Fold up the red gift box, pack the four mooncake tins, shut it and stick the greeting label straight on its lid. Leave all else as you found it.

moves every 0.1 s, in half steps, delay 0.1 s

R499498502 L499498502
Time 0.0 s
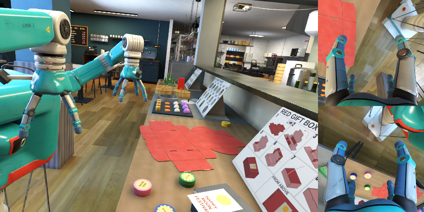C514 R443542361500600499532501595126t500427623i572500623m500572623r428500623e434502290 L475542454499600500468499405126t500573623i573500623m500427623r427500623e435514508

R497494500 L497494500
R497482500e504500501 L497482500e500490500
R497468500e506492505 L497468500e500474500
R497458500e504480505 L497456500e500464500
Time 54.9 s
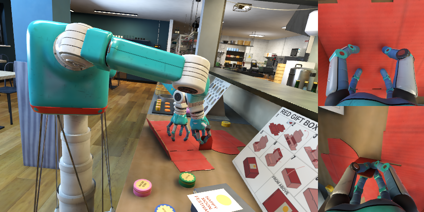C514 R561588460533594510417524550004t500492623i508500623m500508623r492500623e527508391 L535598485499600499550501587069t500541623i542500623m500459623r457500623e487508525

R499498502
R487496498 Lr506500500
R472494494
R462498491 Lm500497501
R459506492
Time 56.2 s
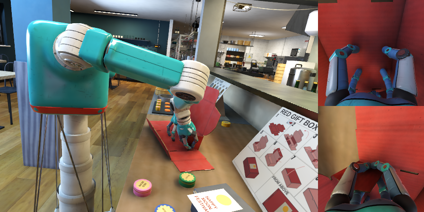C514 R547595456534593510417525550003t500492623i508500623m500508623r493500622e526512386 L535598485499600499550501587070t500541623i543500623m500458623r458500623e487508525

hold
Lr503500500
R497510498t500510494i484499490m500486491r514499492 Lt500496500i496500501m500503501r506500500
R497518498t500515491i478499485m500479486r520499487 Lt500488500i488500500m500512500r512500500
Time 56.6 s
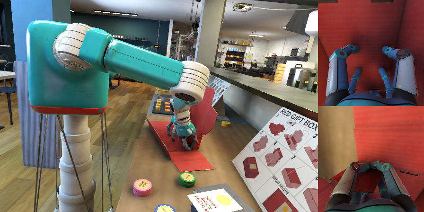C514 R547595456534593510417525550003t500492623i508500623m500508623r493500622e526513386 L535598485498600499549501587070t500541623i542500623m500458623r463500622e487508524

R497526498t500515490i477499483m500478485r521499486 L492528504t500488500
R497532498i477499483r521499486 L487506510502500497500t500488500r511500500
R498534499m500477484r523500485 L481478518t500488500i488500500m500512500r511500500
R498534499i478500485 L479440532498498496500t500488500i488500500m500511500r511500500
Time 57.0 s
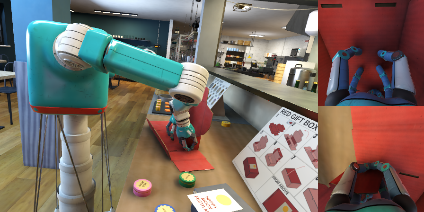C514 R547597456535593510417525550001t500493622i507500622m500507622r493500622e526514386 L533597486499600500549501587048t500528623i533500623m500467623r474500623e487507526

L474418545491496496500t500488500i488500500m500511500r511500500
L467432565479498494500t500489500i488500500m500511500r510500500
L461456583470500493500t500495500i488500500m500511500r505500500
L460472595464500491500t500496500i489500500m500512500r505500500
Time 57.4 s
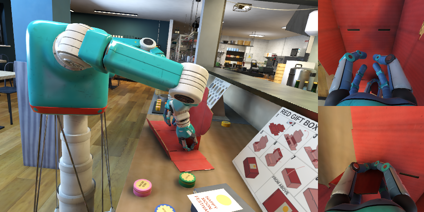C514 R547597456535593510417525550001t500493622i507500621m500507622r493500622e526514386 L526582498504599490548507587022t500514623i521500623m500478623r486500623e485491545

L462482599460502490500t500496498i495500498m500505498r506500498
L474492603462502491500t500488494i487500492m500512493r515500492
L487500608463500493500t500500499i498500500m500503500r501500500
L509508609466500495500t500497498i492500497m500508497r506500497
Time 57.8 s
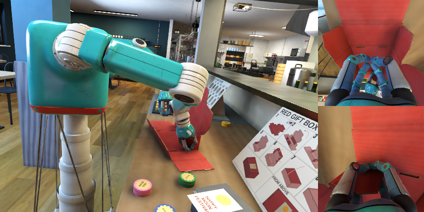C514 R547597456535593510417525550001t500493622i507500621m500507622r493500622e525514386 L519579519511592462550528582004t500507621i509500620m500489620r494500620e468491576

L528514606470502497500t500501500i499500501m500500501r500500501
L546522586476502499500t500497499i495500498m500504498r504500497
L561528565483502500500t500503502i503500502m500497502r498500501
L575532533489504502500t500500501i499500500m500501500r501500499
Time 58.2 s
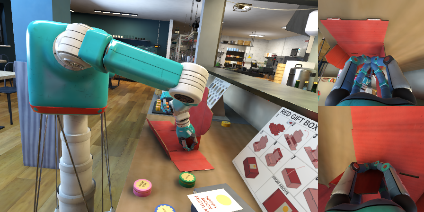C514 R547597456535593510417525550001t500493622i507500621m500507622r493500622e525514386 L526582539513581443551544574004t500508621i508500621m500491621r493500621e455505587

L578534506495502504500r502500500
L563530475t500501500i501500501m500499501r499500501
L539524454503500500500t500501501i502500502m500499502r497500502
L502516457506498492500
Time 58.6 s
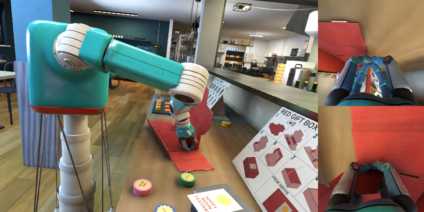C514 R547597456535593510417525550001t500493622i507500621m500507622r493500622e525514386 L539588538511579439551548571007t500510622i509500622m500490622r492500622e467517573

L471508466506494485500
L451502469508490476500
L446498462510490470500
L455496459507492473500
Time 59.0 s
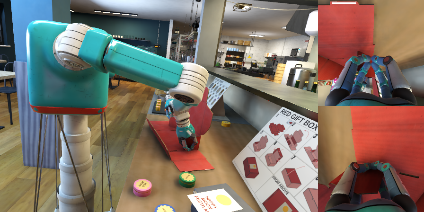C514 R547597456535593510417525550001t500493622i507500621m500507622r493500622e525514386 L533590530525580445553536577007t500510623i511500623m500490623r490500623e461513580

L471496461504494481500m500498501
L482498464504494485500
L484500461502496487500
L488498456498498493500
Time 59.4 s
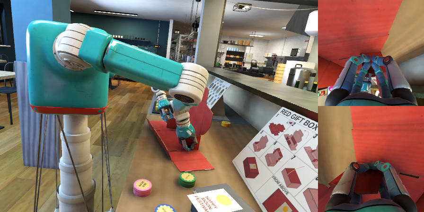C514 R547597456535593510417525550001t500493622i507500621m500507622r493500622e525514386 L526590522540577451553524581007t500511623i511500623m500490623r490500623e461502583

L496496462498498499500m500498501
L502500467501498498500
L510502463502498497500
L526502452e529502451
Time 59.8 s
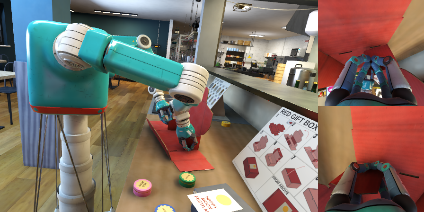C514 R547597456535593510417525550001t500493622i507500621m500507622r493500622e525514386 L525589513543576451554522581008t500511623i511500623m500489623r490500623e475486566

L541500448m500500499
L548502456m500501499r499500500
L543502469
L525502486
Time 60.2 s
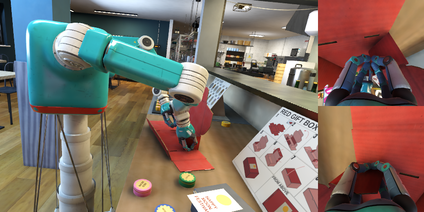C514 R547597456535593510417525550001t500493622i507500621m500507622r493500622e525514386 L533589502543576451553522582008t500511623i511500623m500489623r490500623e480487557

hold
L503500502r498500501
L503500502
L497494508
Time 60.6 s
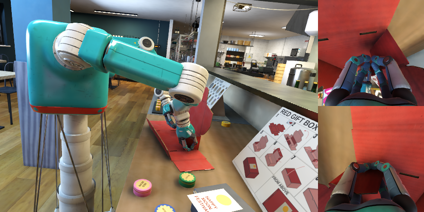C514 R547597456535593510417525550001t500493622i507500621m500507622r493500622e525514386 L534589501543576451553522582008t500511623i511500623m500489623r490500623e480489556

L476478519
L456458529
L445440531
L435436534
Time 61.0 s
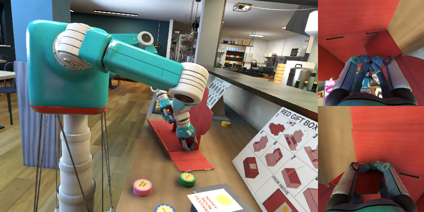C514 R547597456535593510417525550001t500493622i507500621m500507622r493500622e525514386 L527583506544576452553521582008t500511623i511500623m500489623r489500623e479481558

L424454538r501500500e457444541
L415476541500500500500e452470554
L409492545e448490563
L407500545500500497500e443502570
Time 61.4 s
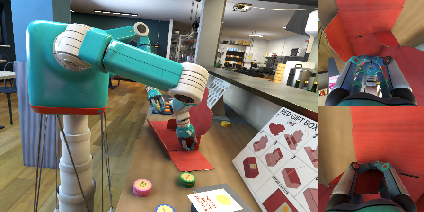C514 R547597456535593510417525550001t500493622i507500621m500507622r493500622e526514386 L509574515544576452553521582008t500511623i511500623m500489623r489500624e470468566

L406504542e436516572
L409512535501500498500e435528571
L413526523502498497500e447544561
L432540507502498497500e467564545
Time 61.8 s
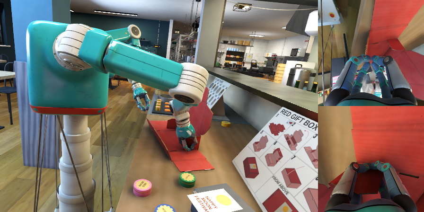C514 R547597456535593510417525550001t500493622i507500621m500507622r493500622e526514386 L488576523546575453553519582008t500511623i511500623m500489623r489500624e456471582

L469556492502500497500e493578527
L503560480e514576508
L528548469e525564493
L546530472498502506500e523540490
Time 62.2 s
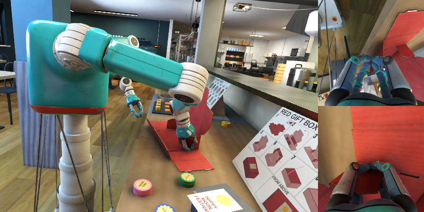C514 R547597456535593510417525550001t500493622i507500621m500507622r493500622e525514386 L482587521548575454553517583008t500511623i511500623m500489623r489500624e453486588

L559514491496504512500e509516494
L570502507495506516500
L574496508496506519500
L580494497499506522500r499500500
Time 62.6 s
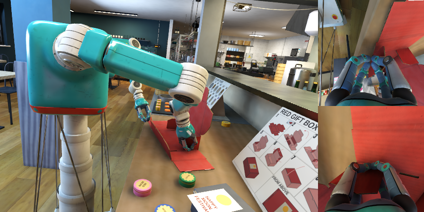C514 R547597456535593510417525550001t500493622i507500621m500507622r493500622e526514386 L495590519539577450554525580008t500511623i511500623m500489623r490500623e457491586

L576496482503506522500r498500500
L568496466506504519500
L556496452508502513500
L537498440510500507500r497500501
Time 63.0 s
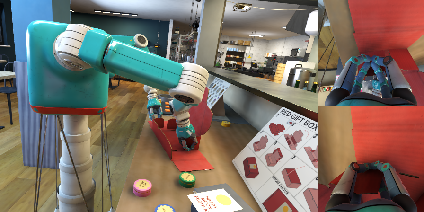C514 R547597456535593510417525550001t500493622i507500621m500507622r493500622e526514386 L509589513526583450553531579008t500511623i511500623m500489623r491500622e469485574

L516500432510498500500
L497500430508498496500r500500501
L484500438504498498500m500498501
L482500454501498498500r501500500
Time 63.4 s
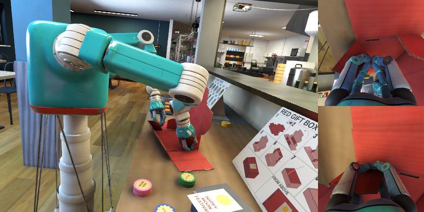C514 R547597456535593510417525550001t500493622i507500621m500507622r493500622e526514386 L511589498526586456552526581007t500511623i511500623m500491622r488500624e479480556

L491500478
Lm500498501
hold
hold
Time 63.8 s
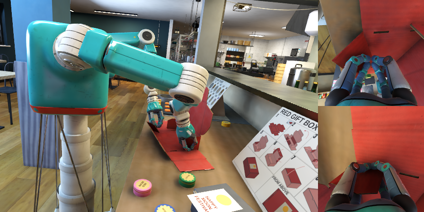C514 R547597456535593510417525550001t500493622i507500621m500507622r493500622e526514386 L509589494527586456552525582008t500511623i511500623m500490623r489500623e481479551

hold
hold
L504502501
L507504500
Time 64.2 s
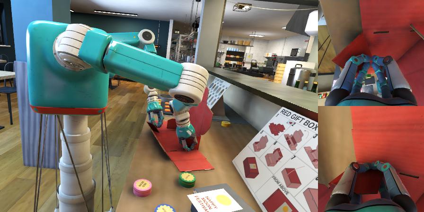C514 R547597456535593510417525550001t500493622i507500621m500507622r493500622e526514386 L509589494527586456552525582008t500511623i511500623m500489623r489500623e481479551

hold
hold
L517486520499502504500t500501500i501500500m500498501r499500500
L530470540500502507500t500510500i510500500m500488500r490500500
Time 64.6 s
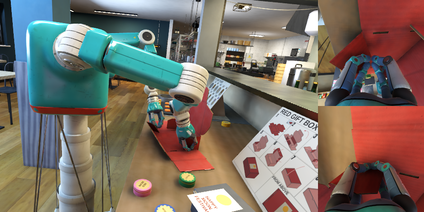C514 R547597456535593510417525550001t500493622i507500621m500507622r493500622e526514386 L509589494526586456552526581008t500511623i511500623m500489623r489500623e481480551

L529452554502500504500t500511500i511500500m500487500r489500500
L522440561506498499500m500491500
L511444566508498496500m500496500
L502460571513496492500
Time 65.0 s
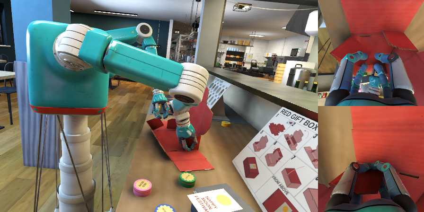C514 R547597456535593510417525550001t500493622i507500621m500507622r493500622e526514386 L515578507525587458552524582029t500521623i520500623m500478623r480500623e476470556

L496486579518496493500
L495508584519496494500
L497514568515496496500
L498510546510498497500
